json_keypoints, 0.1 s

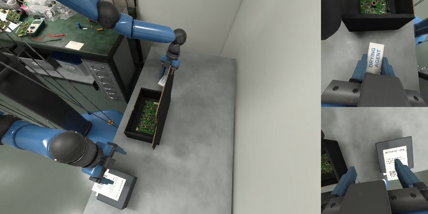R 553 -188 157, 26 0 -97, 1 -100 0, 94. L 570 318 71, -17 -45 -87, -98 19 9, 35. Base. Camera 751 -193 733, -19 44 -88, 94 33 -4
{"right": {"points": [522.2, -188.5, 273.2, 552.8, -131.4, 157.2, 553.9, -245.4, 157.4]}, "left": {"points": [590.4, 372.5, 175.6, 543.3, 323.0, 73.2, 597.3, 312.8, 68.2]}, "base": [0.0, 0.0, 0.000]}

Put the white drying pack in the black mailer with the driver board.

{"right": {"points": [525.3, -187.1, 271.9, 555.4, -130.2, 155.8, 556.5, -244.2, 156.1]}, "left": {"points": [593.4, 373.5, 173.8, 546.6, 324.1, 71.4, 599.1, 313.9, 66.4]}, "base": [-10.6, -4.9, 0.008]}
